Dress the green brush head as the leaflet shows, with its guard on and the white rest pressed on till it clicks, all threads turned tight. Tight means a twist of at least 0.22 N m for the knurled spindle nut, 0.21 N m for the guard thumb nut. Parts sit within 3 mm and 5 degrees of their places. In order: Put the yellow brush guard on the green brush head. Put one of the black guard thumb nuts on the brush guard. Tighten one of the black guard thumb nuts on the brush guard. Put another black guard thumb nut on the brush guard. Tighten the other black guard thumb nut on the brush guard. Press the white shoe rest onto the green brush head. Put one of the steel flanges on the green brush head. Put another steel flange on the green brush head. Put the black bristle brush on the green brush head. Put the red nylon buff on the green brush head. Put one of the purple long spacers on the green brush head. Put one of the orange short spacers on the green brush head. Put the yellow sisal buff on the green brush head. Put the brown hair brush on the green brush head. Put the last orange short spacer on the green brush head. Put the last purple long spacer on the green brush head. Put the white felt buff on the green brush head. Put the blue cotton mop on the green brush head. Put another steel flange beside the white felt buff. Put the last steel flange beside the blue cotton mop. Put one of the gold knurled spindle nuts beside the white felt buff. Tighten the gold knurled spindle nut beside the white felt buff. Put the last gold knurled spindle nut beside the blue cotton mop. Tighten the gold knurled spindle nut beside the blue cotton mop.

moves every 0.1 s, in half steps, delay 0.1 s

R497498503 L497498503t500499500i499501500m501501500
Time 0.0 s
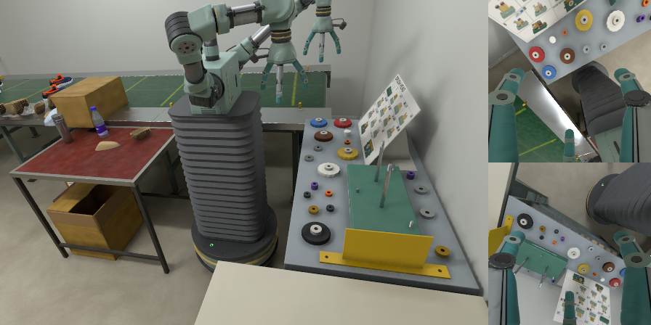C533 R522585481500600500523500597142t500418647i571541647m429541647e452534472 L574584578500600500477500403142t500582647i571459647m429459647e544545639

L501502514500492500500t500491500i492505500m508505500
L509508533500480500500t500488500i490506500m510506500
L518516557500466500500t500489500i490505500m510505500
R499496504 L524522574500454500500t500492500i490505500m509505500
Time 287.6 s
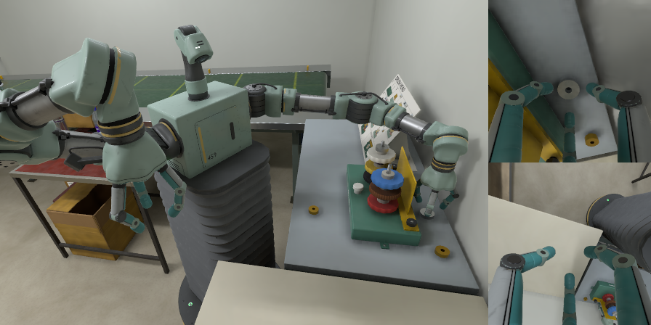C533 R451585344500600500545500589052t500466646i530517646m471517646e387551360 L633676431500600500600500491059t500538647i533481646m468481646e587607484

L497532503t500496500i496502500m503502500
L497522500500502500500t500488500i490506500m510506500
L496516502t500488500i490506500
Lt500498500i497501500m502501500
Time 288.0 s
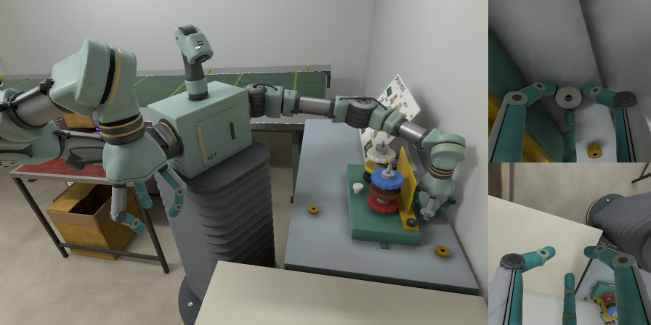C533 R451585345500600500545500589052t500466646i530517646m471517646e387551360 L633682431500600500600500491045t500530647i527485647m473484647e586611483

Lt500496498i494503498m505503498
Lt500492497i489506496m510506496
Lt500490497i488507496m511507496
Lm510506496
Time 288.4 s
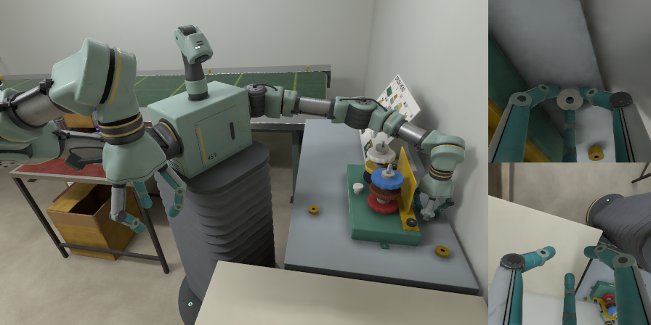C533 R451585345500600500545500589052t500466646i530517646m471517646e387551360 L633683431500600500600500490035t500525646i522487646m478487645e586612483

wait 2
L497474503
L496448502m510506497
L493414502500498500500
L486394501
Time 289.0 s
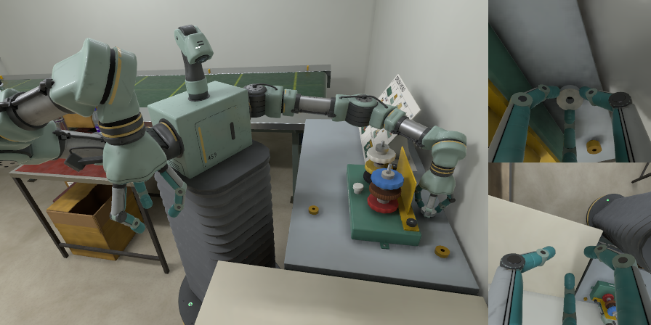C533 R452585344500600500545500589052t500466646i530517646m471517646e387551360 L633678431500600500600500490035t500525646i522487646m478487646e586609484

L482378503500498500500
L479372503500498500500
L477370502
L475372502500498500500
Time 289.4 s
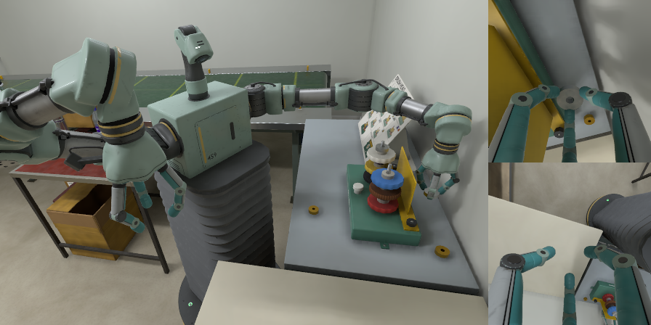C533 R451585345500600500545500589052t500466646i530517646m471517646e387551360 L631657431500600500600500492035t500526646i522487646m478487646e588598488

L462376502
L448380504500498500500
L429390504502498501500
L415402505502496501500
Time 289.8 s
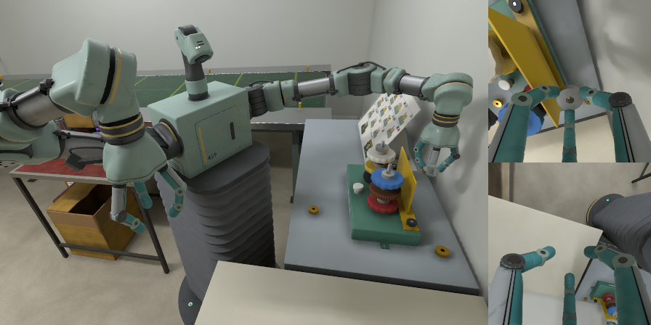C533 R451585344500600500545500589052t500466646i530517646m471517646e387551360 L624635431501600500600499493035t500526646i522487646m478487646e587586491

L401414504
L395428504
L398454504
L409480503499498502500
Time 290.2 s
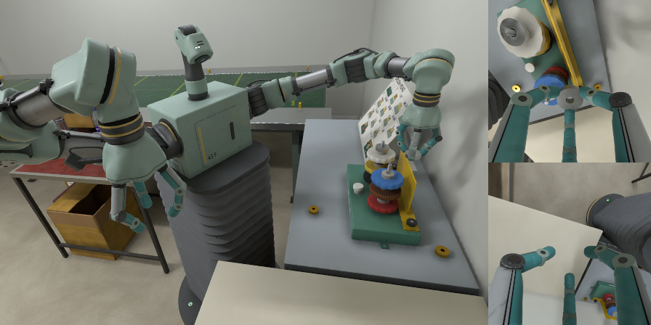C533 R451585345500600500545500589052t500466646i530517646m471517646e387551360 L607621432501600500600499494035t500526646i522487646m478487646e586577497

L431502502
L456512503
L475514502
L486508501
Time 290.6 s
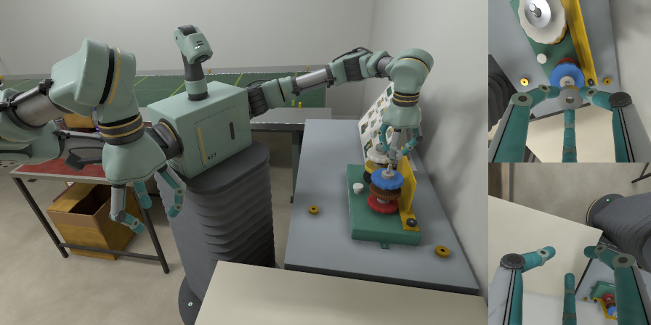C533 R451585344500600500545500589052t500466646i530517646m471517646e387551360 L596621432501600500600499495035t500526646i522487646m478487646e586577500

hold
L496500502
hold
hold
hold
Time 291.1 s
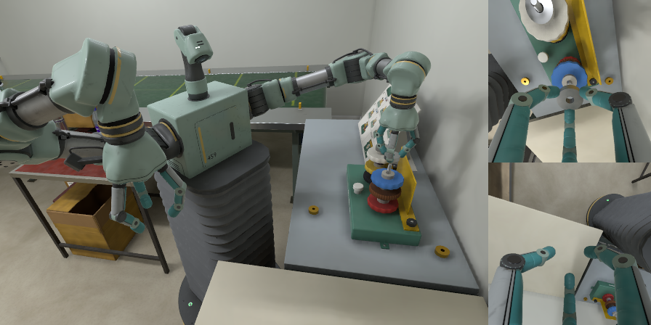C533 R451585345500600500545500589052t500466646i530517646m471517646e387551360 L594623431500600500600500495035t500526646i522487646m478487646e586578501

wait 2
L499498504
L498504506
L498516506
L497528503
L499532502
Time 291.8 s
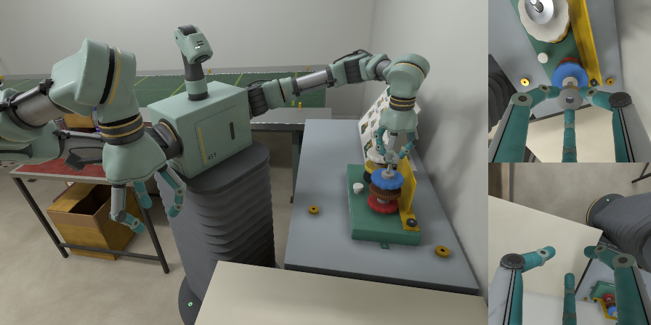C533 R451585345500600500545500589052t500466646i530517646m471517646e387551360 L594625432500600500600500495035t500526646i522487646m478487646e586579501

L499534502
L499536502500500500500
L499540502t500494498i493505497m507505497
L497534503t500498499i498502499m502502499
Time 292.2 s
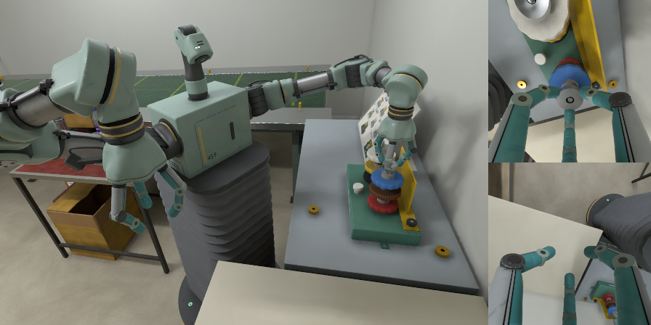C533 R451585344500600500545500589052t500466646i530517646m471517646e387551360 L594631432500600500600500495035t500526646i522487646m478487646e587583501

L497522503t500501500i501500500m499500500
Lt500502500i502499500m498499500
Lt500503500i503498500m498498500
Lt500504500i504498500m497498500
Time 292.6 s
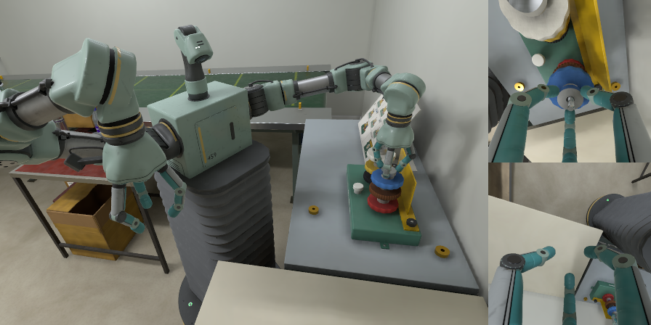C533 R451585344500600500545500589052t500466646i530517646m471517646e387551360 L594636432500600500600500495039t500528646i524487646m476486646e588586502

Lt500509500i508495500m492495500
hold
hold
L499476502t500499500i500500501m500499500
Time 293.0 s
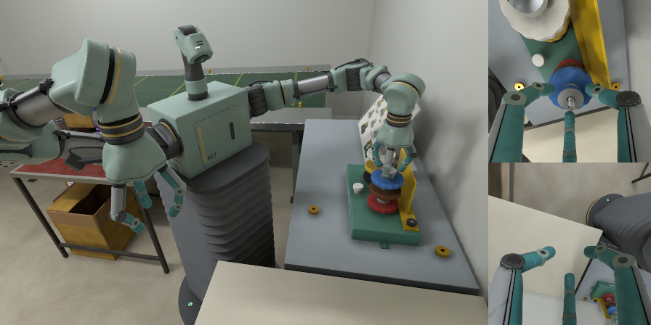C533 R451585345500600500545500589052t500466646i530517646m471517646e387551360 L594635432500600500600500495056t500536646i531482646m469482646e588586502

L499452502i499501500m501501500
L489422504500502500500
L472416508m501501500
L438444516e495476503
